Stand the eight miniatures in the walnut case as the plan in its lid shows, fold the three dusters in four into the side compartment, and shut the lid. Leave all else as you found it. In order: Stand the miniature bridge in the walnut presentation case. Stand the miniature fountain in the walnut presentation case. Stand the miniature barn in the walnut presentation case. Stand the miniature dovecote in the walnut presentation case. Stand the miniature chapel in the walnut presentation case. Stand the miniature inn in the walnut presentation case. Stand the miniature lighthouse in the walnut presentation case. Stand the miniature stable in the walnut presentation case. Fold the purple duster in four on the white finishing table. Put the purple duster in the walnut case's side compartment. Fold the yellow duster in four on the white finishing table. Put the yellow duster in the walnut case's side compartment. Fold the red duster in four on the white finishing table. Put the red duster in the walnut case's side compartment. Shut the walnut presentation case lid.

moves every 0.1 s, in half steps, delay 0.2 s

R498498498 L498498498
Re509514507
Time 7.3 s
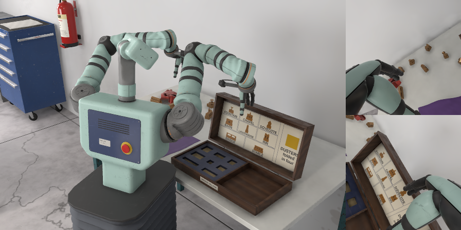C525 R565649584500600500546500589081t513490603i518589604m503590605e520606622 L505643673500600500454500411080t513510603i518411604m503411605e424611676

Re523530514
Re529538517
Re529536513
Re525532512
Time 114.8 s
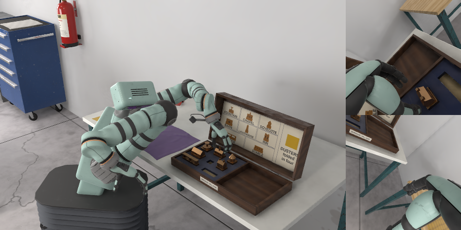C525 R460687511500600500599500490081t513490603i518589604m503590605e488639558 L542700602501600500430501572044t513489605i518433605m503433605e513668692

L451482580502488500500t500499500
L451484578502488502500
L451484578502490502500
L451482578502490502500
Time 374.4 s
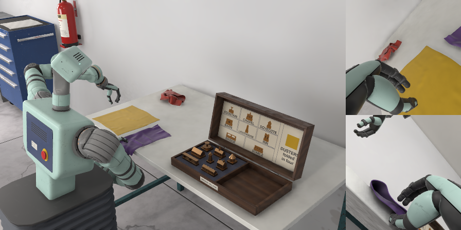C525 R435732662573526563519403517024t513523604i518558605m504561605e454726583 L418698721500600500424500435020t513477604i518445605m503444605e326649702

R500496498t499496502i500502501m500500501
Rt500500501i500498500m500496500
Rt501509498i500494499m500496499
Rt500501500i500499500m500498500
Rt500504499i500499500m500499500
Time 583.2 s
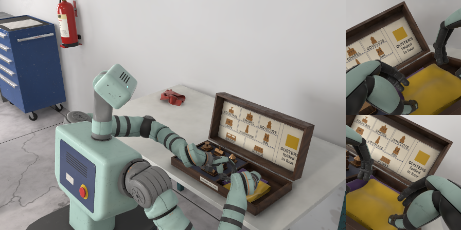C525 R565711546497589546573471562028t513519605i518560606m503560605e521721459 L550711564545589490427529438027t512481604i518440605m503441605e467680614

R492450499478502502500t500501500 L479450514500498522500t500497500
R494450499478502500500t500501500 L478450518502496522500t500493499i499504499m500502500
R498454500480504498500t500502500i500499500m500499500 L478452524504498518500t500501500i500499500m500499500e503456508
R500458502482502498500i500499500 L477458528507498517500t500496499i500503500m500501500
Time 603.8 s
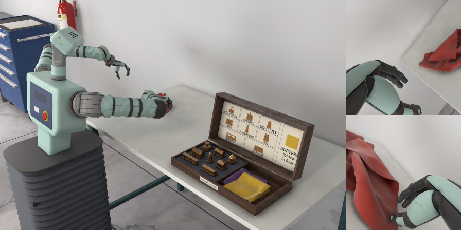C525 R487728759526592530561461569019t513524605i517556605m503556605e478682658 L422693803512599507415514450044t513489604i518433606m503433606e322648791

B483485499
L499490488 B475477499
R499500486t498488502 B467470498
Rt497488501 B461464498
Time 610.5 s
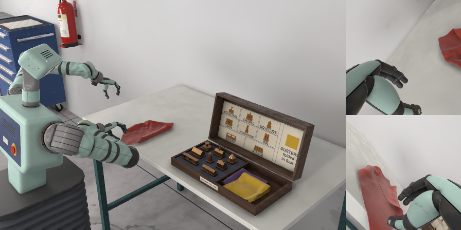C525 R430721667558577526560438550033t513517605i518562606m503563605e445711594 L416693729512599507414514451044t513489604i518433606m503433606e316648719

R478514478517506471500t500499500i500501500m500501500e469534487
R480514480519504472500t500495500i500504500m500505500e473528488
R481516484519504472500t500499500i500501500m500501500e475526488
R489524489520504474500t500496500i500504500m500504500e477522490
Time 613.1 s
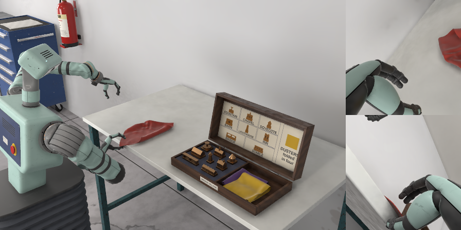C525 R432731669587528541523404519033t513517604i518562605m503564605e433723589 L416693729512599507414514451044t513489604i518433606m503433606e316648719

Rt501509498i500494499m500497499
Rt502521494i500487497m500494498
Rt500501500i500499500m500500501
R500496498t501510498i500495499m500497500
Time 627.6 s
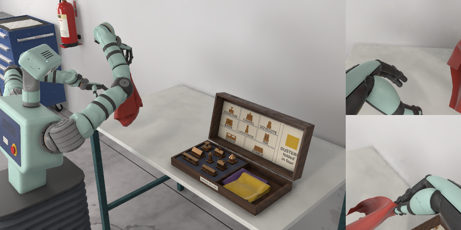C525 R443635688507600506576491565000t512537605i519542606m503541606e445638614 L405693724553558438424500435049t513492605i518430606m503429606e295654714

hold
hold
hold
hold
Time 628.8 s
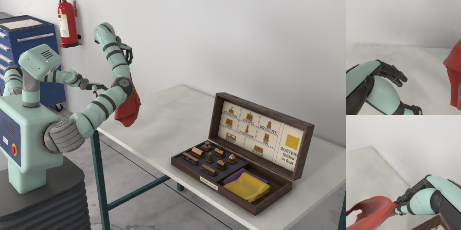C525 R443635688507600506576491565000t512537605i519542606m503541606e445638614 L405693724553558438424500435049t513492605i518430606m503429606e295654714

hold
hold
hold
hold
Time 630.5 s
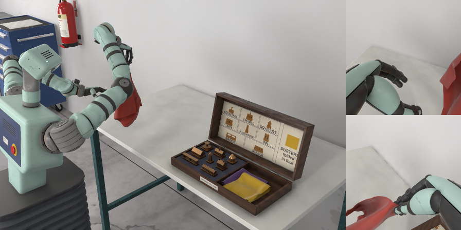C525 R443635688507600506576491565000t512537605i519542606m503541606e445638614 L409688710581538456452501412046t513490605i518431606m503431606e298640712

L523486468495468490500m500499500
L525490470499468490500i500501500
L527488472499468488500i500501500
L524488474499468488500
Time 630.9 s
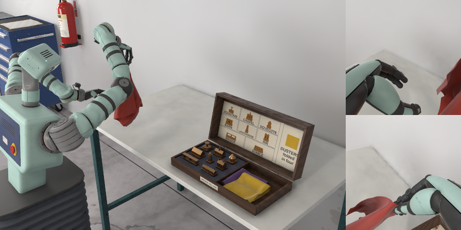C525 R443635688507600506576491565000t512537605i519542606m503541606e445638614 L413686704592530474473501404044t513489604i518432606m503432605e311638716

L524488476499472490500
L522490476499474492500m500501500
L520490478499478492500e581498495
L516490481499482492500e569498492
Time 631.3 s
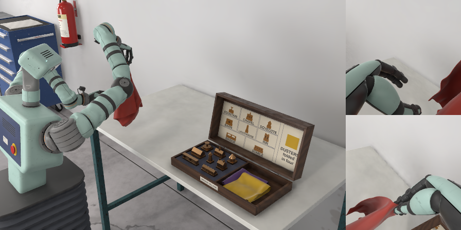C525 R443635688507600506576491565000t512537605i519542606m503541606e445638614 L419685700597523495495501400044t513489604i518433606m503432605e330639717

L513492487501486494500e553498489
L509492489500488496500e543496492
hold
hold
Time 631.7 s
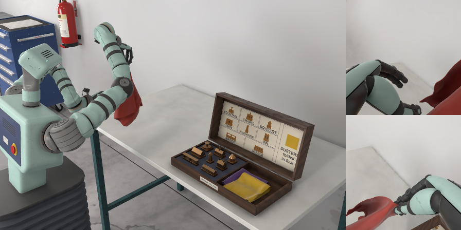C525 R443635688507600506576491565000t512537605i519542606m503541606e445638614 L422683698598518507507501400044t513489604i518433606m503432605e342638715

hold
hold
hold
hold
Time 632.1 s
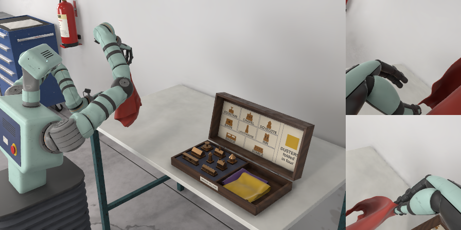C525 R443635688507600506576491565000t512537605i519542606m503541606e445638614 L422683697598518509509500400044t513489604i518433606m503432605e343638715

hold
hold
hold
hold
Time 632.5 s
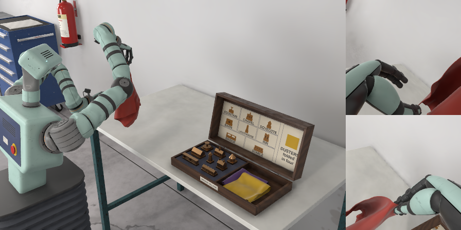C525 R443635688507600506576491565000t512537605i519542606m503541606e445638614 L422683697598518509509500400044t513489604i518433606m503432605e343638715

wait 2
L504498496
L510498497t500499500
L518500498500498500500
L522502500i500501500
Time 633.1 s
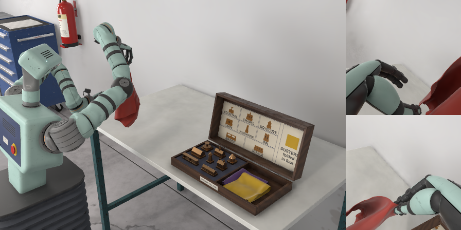C525 R443635688507600506576491565000t512537605i519542606m503541606e445638614 L423683697598518509509500400044t513489604i518433606m503432605e344638715

L528502501m500501500
L530502501m500501500
L530502501t500495500i500503500m500502500
L526502500500500498500t500499500i500501500m500501500
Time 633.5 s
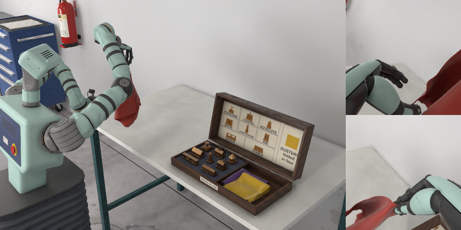C525 R443635688507600506576491565000t512537605i519542606m503541606e445638614 L429684698598517510510500401043t513489604i518433606m503433605e348640714

L522500498
L518500498t500501500
L514500499
L508498499
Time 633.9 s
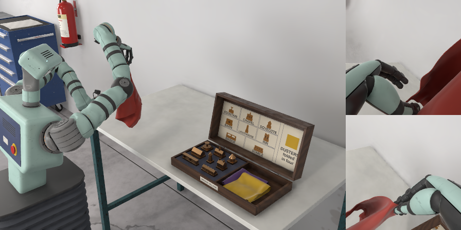C525 R443635688507600506576491565000t512537605i519542606m503541606e445638614 L435685699598517510510500401040t513487604i518435606m503434605e352642713

L504498498
hold
hold
L498496496
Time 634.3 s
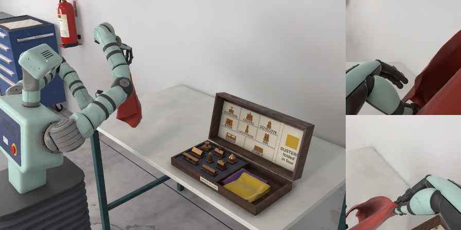C525 R443635688507600506576491565000t512537605i519542606m503541606e445638614 L436686699598517510510500401040t513487605i518434606m503434605e352642713

hold
hold
hold
hold
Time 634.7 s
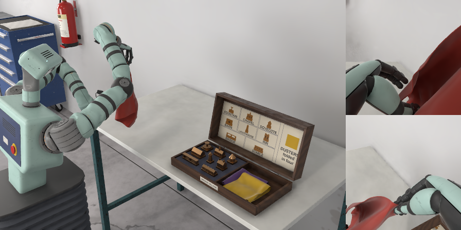C525 R443635688507600506576491565000t512537605i519542606m503541606e445638614 L436686699598517510510500401040t513487605i518434606m503434605e352642713

hold
hold
hold
hold
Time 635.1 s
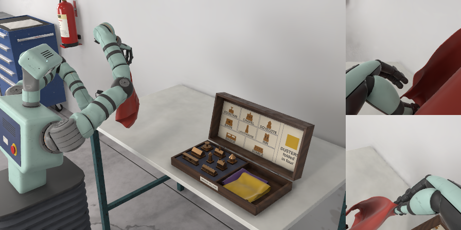C525 R443635688507600506576491565000t512537605i519542606m503541606e445638614 L436686699598517510510500401040t513487605i518434606m503434605e352642713

hold
hold
hold
hold
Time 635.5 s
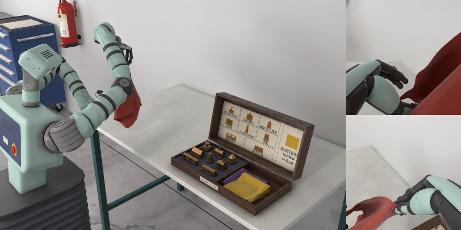C525 R443635688507600506576491565000t512537605i519542606m503541606e445638614 L436686699598517510510500401040t513487605i518434606m503434605e352642713

hold
hold
hold
hold
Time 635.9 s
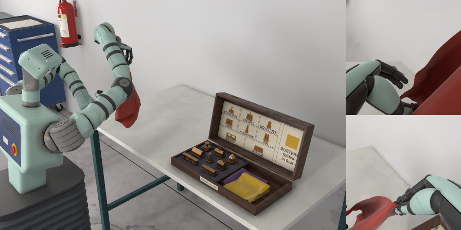C525 R443635688507600506576491565000t512537605i519542606m503541606e445638614 L436686699598517510510500401040t513487605i518434606m503434605e352642713

hold
hold
hold
hold
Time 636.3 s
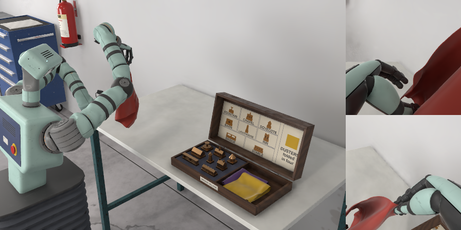C525 R443635688507600506576491565000t512537605i519542606m503541606e445638614 L436686699598517510510500401040t513487605i518434606m503434605e352642713

hold
hold
hold
Lt500495500i500505500m500505500
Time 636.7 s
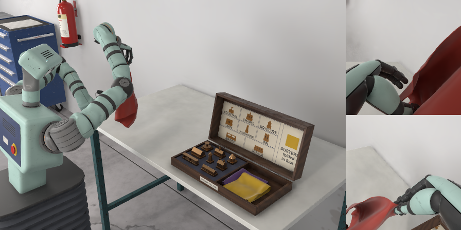C525 R443635688507600506576491565000t512537605i519542606m503541606e445638614 L436686699598517510510500401040t513487605i518434606m503434605e352642713

Lt500493499i500505499m500502499
Lt500499500i500502500m500501500
Lt500496500i500504500m500502500
Lt501488498i500509499m500505500
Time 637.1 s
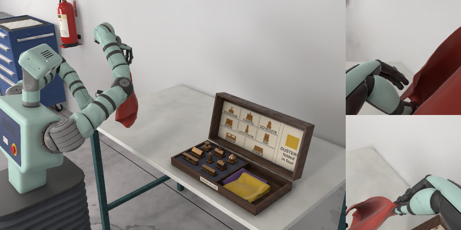C525 R443635688507600506576491565000t512537605i519542606m503541606e445638614 L436686699598517510510500401032t513482604i518439605m503437605e352642713

Lt500497500i500504500m500504500
Lt500498500i500502500m500505500
Lt500496499i500504499m500502499
Lt501483495i499512496m500505498
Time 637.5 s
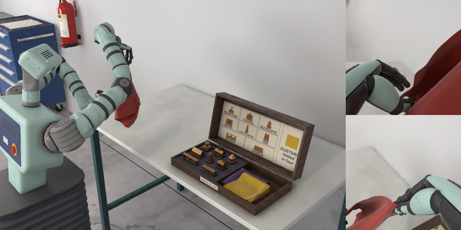C525 R443635688507600506576491565000t512537605i519542606m503541606e445638614 L436686699598517510510500401022t513478604i518444605m503441605e352642713

Lt500501500i500501500m500500501
Lt500496499i500502499m500502500
Lt499508503i500495502m500499501
Lt500504501m500502500
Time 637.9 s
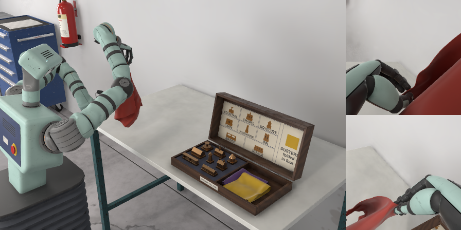C525 R443635688507600506576491565000t512537605i519542606m503541606e445638614 L436686699598517510510500401013t513472603i518449604m503443605e352642713

Lt501493498i500504499m500503499
Lt500501501i500499501m500501501
Lt500500501i500499500m500500501
Lt501490497i500506498m500504499
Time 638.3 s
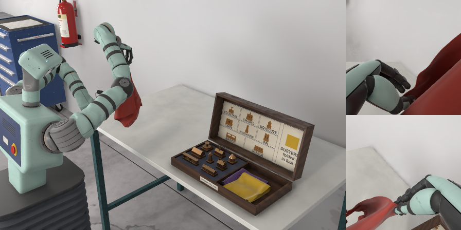C525 R443635688507600506576491565000t512537605i519542606m503541606e445638614 L436686699598517510510500401009t513470603i518450604m503446604e352642713

Lt499500500i501500500m500501500
Lt500492498i500505499m500503499
Lt499506502i500496502m500500501
Lt500502501i500498501
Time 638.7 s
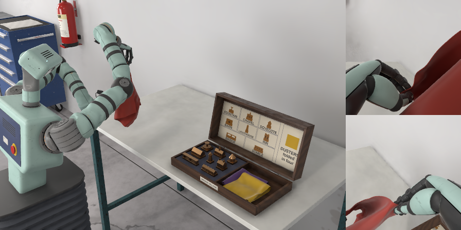C525 R443635688507600506576491565000t512537605i519542606m503541606e445638614 L436686699598517510510500401006t513468603i518451604m503447605e352642713

Lt501490497i499506498m500505499
Lt503476489i499516493m500509496
Lt500503501i500499501m500501500
Lt500501501i500500501m500500501
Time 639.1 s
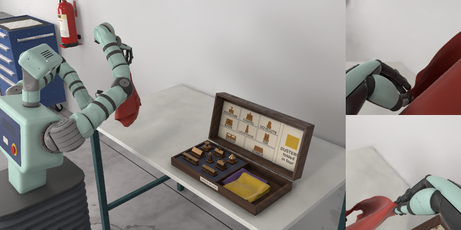C525 R443635688507600506576491565000t512537605i519542606m503541606e445638614 L436686699598517510510500401000t513463602i517453604m503452604e352642713

Lt501492497i500507498m500502500
Lt503478489i499516493m500508497
Lt504475486i499518491m501509496
Lt504476486m501508496
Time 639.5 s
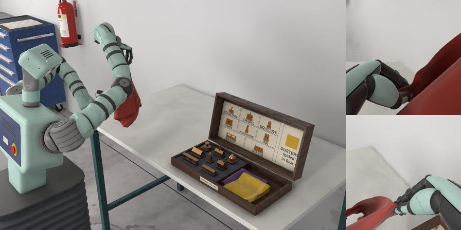C525 R443635688507600506576491565000t512537605i519542606m503541606e445638614 L436686699598517510510500401000t513462602i517453604m503454604e352642713

hold
Li499518491
hold
Lt504478487
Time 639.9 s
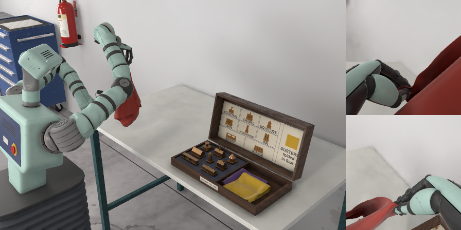C525 R443635688507600506576491565000t512537605i519542606m503541606e445638614 L436685699598517510510500401000t513459601i518454604m504456603e352642713

Lm500506497
hold
Lm500507497
Li498519490
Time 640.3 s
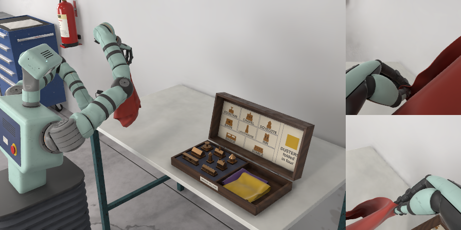C525 R443635688507600506576491565000t512537605i519542606m503541606e445638614 L436686699598517510510500401000t513459601i518454604m504457603e352642713

Lt504478487
hold
hold
Lt504478486i498520490
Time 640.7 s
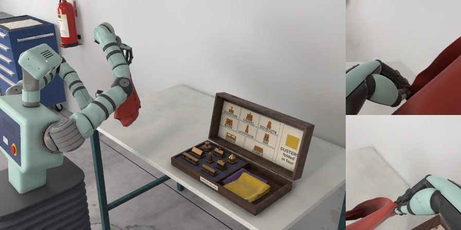C525 R443635688507600506576491565000t512537605i519542606m503541606e445638614 L436685699598516510510500401000t513458601i518454605m504458603e352642713

Lm500506497
hold
L498494496500500500500
Lt505478486i498521489
